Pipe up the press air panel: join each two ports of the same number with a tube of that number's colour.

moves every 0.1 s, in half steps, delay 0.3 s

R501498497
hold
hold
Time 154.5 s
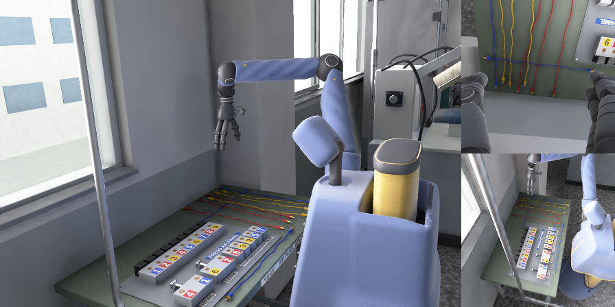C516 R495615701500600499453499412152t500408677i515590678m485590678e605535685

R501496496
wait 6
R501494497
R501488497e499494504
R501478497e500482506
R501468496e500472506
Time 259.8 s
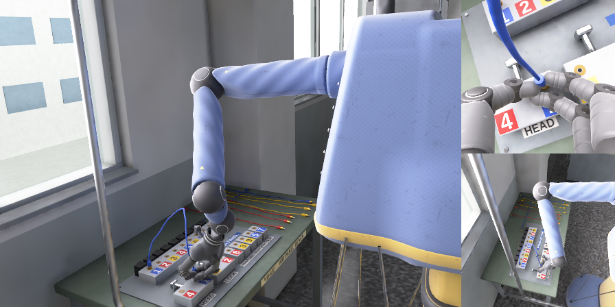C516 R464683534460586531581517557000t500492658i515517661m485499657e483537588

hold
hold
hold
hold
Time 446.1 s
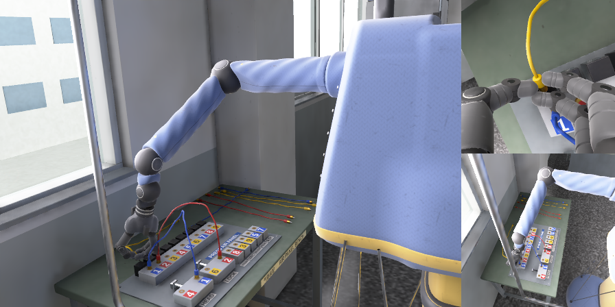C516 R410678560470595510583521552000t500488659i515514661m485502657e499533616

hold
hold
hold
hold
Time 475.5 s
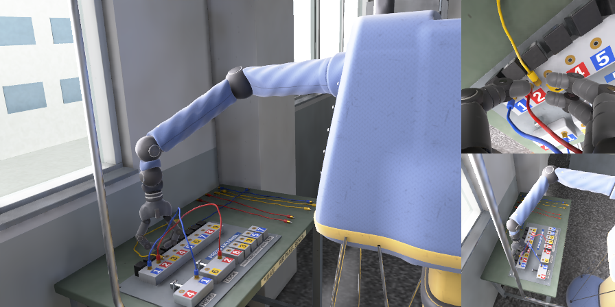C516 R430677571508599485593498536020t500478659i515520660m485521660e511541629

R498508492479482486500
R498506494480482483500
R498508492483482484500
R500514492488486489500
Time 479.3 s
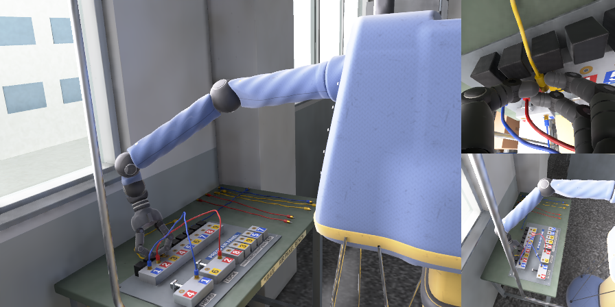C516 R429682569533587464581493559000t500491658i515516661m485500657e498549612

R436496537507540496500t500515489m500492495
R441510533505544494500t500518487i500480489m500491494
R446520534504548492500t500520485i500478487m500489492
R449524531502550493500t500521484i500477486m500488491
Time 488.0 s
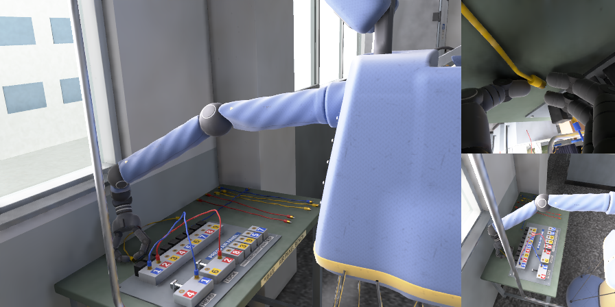C516 R401695582520584450597478502020t500478659i515521660m485520660e488568596

R503500501
R502500506t500501500
R503502503
hold
R504502499t500499501
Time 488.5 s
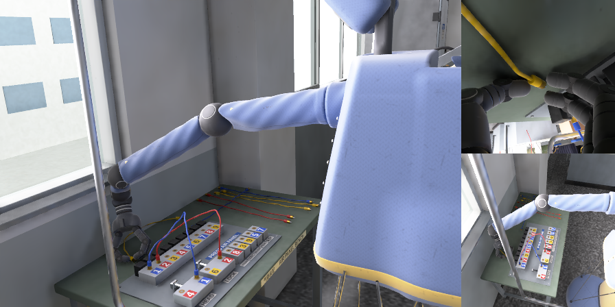C516 R401695583520584450597477502020t500478658i515521660m485520660e488569595

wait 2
Rt500504501i500495500m500495500
hold
Rt500504500i500495500m500495500
Rt500504500i500495500m500495500
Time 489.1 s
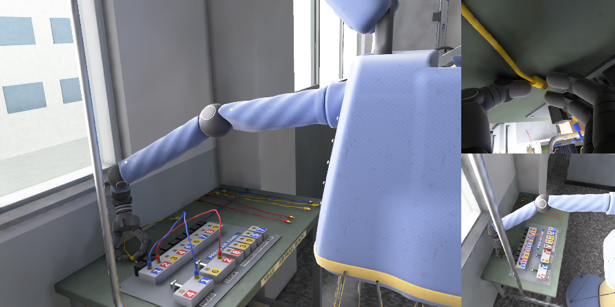C516 R401695583520584450597478502019t500479658i515521660m485520660e488569595

Rm500495500
R504502499500498500500t500503500m500495500
Rt500498500i500499501m500495500
R501502497500500500500t500503498i500497499m500497498
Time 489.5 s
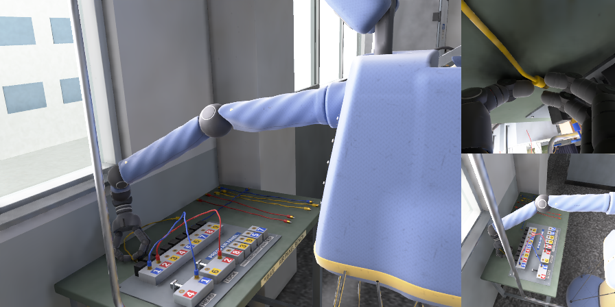C516 R401695583521584450597477502009t500484659i515517660m485514660e488569595

Rt500511492i500490495m500492494
Rt500520487i500483491m500486490
R503502497t500519488i500481490m500485491
Ri500480490
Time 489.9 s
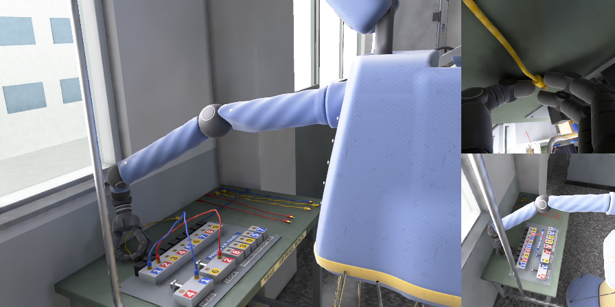C516 R401695583521584450597477502004t500486658i515517659m485508659e487569594

Ri500478489m500491495
Rt500517489m500490495
hold
hold
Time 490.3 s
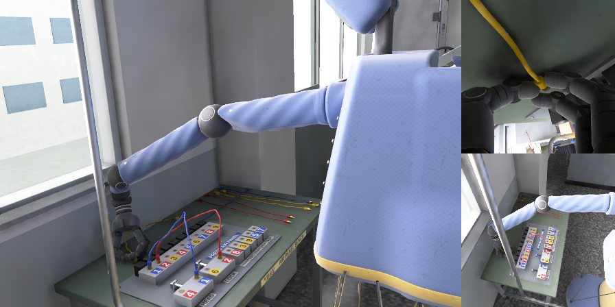C516 R401695583521584450597477502000t500491656i515517659m485501655e487569594

R505488496501500502500t500516490i500479490
R507474496505496503500t500513492i500481492m500494496
R510460499518490509500t500511493i500484492m500496497
R513452496528482516500t500508496i500486494m500498499
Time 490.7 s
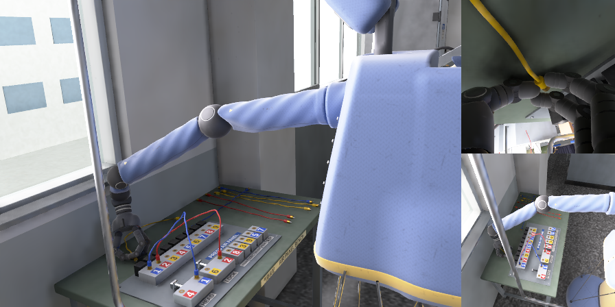C516 R401694583521584451597477502000t500491657i515516660m485500656e488568595

R516446497534478523500t500505497i500489495m500501500e527422554
R520450496537474524500t500506497i500488495e531442553
R524462497535472525500t500505497i500488494e532448551
R524478495532472528500t500503499i500490495m500501501e531444539
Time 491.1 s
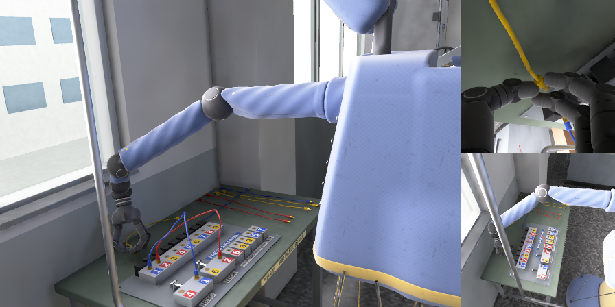C516 R403685584515594470599488511000t500490658i515516661m485501657e493550607

R525486494528474529500t500502499i500491495m500502501e533460540
R531492492526474530500m500501501e544488553
R530490495524474530500e543488550
R530492495520474531500e543502550
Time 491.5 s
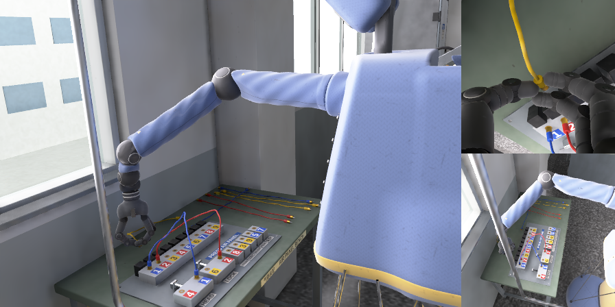C516 R408680584497600496595504531000t500489658i515516661m485503657e502538618

R524492495516480524500m500501500e542518548
R518496497510486518500i500491495m500500499e532520536
R508496498505492511500m500501500
Rt500502499
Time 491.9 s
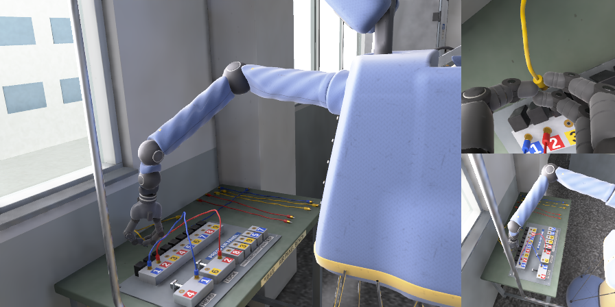C516 R413678584475596509585518550000t500489658i515516661m485503658e512537630

R501498496
hold
hold
hold
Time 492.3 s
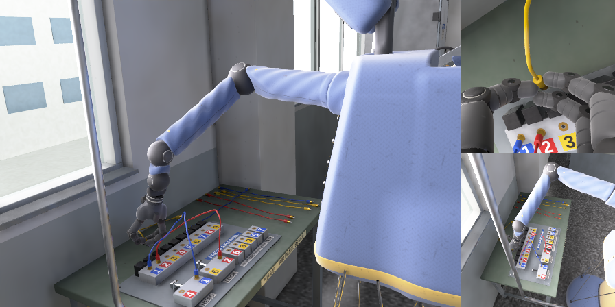C516 R414678584470595510582520553000t500489658i515515661m485504657e514537632

R500498500
R496498501
R498498501
hold
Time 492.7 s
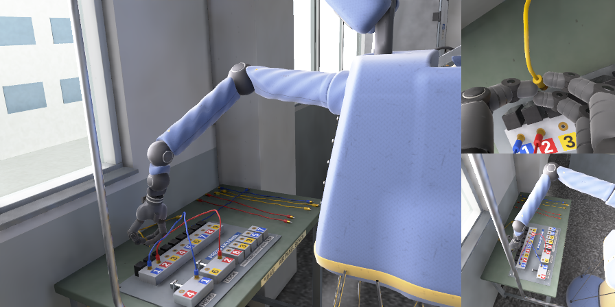C516 R414678584470595510582520553000t500488658i515515661m485504658e514537632

hold
R503498495
R515510487
R526520477
R525518480
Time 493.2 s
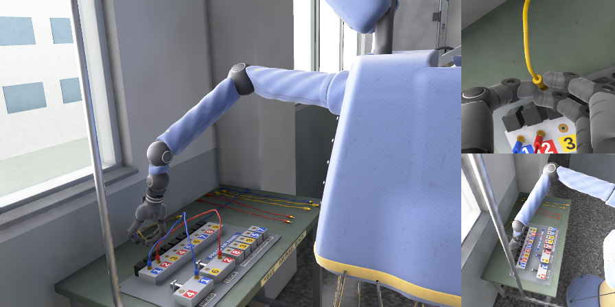C516 R414678585470595510582520553000t500488658i515515661m485504658e514538632

R515508489
R508502493
R506498494
R506496494
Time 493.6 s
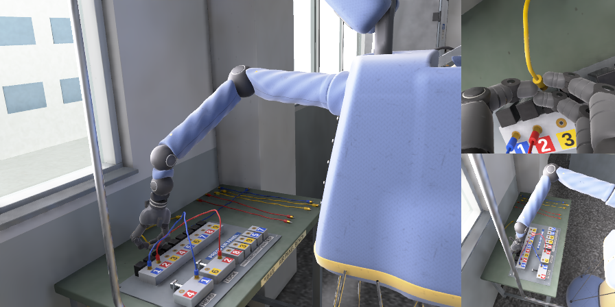C516 R418682581470595510582520553000t500488658i515515661m485504658e514540632

R507496496
R508498493
R508498493t500504499i500491494m500499500
R508496493t500504499i500492495
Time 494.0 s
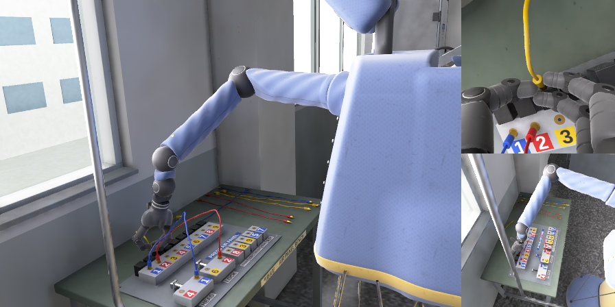C516 R419682581470595510582521553000t500488658i515515661m485504658e515540633

R506494494m500500501
R506492494
R506494494
hold
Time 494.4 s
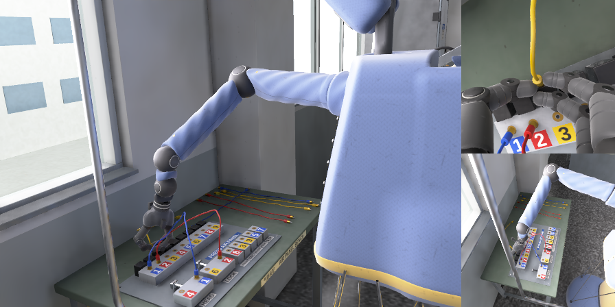C516 R421682580470595510582521553000t500487660i515515660m485503658e515540633

R503496497t500505497m500500499
hold
hold
Rt500506496i500492495m500499500
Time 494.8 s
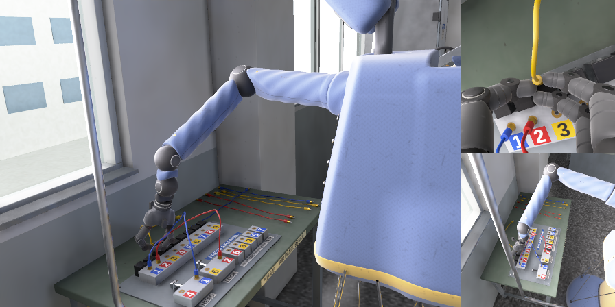C516 R422682579470595510582521553000t500487660i515515660m485504658e515539633

Rt500510494i500489494m500497499
Rt500511493i500488493m500496498
R503496495m500496498
Rt500512493i500487493
R505496496t500513492i500486492m500497498
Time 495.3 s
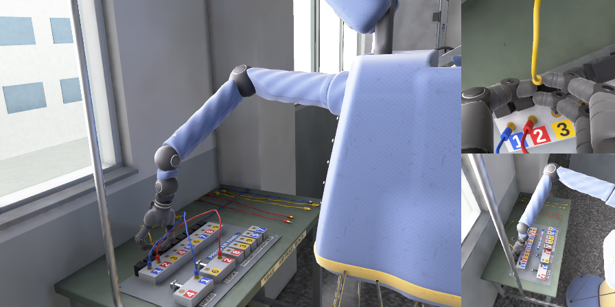C516 R422682579470595510582521553000t500487660i515515660m485502657e515539633

Rt500511493i500487493m500498499
Rt500512492i500486492m500497498
hold
hold
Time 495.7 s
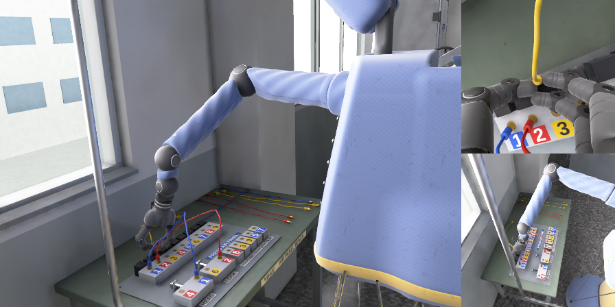C516 R422681579470595510582521553000t500487660i515515660m485501657e515539633

R501494497
R501490497t500511493i500487493m500498499
R501484496
R501480496
hold
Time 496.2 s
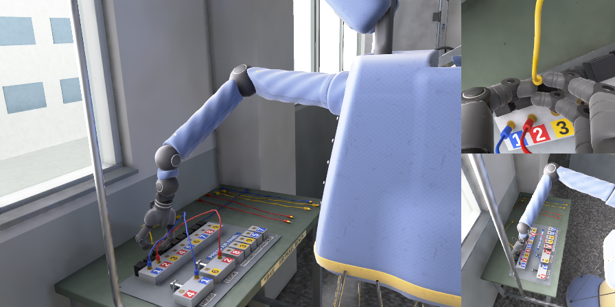C516 R422681579470595510582521553000t500487660i515515660m485501657e516539634

R501494497
hold
hold
R505494496506512500500
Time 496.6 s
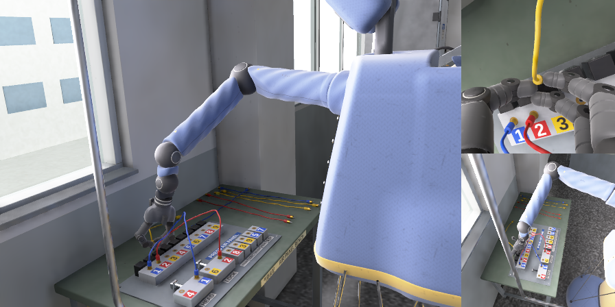C516 R422678579470595510582521553000t500487660i515515660m485501657e516538634

R511490495511524501500
R514486491515534500500t500513492i500486493m500497498e459490456
R515486493516538499500t500514490i500487494
R510488493516532497500t500516489i500485493m500495497
R511490495513526496500t500518487i500483492m500493496
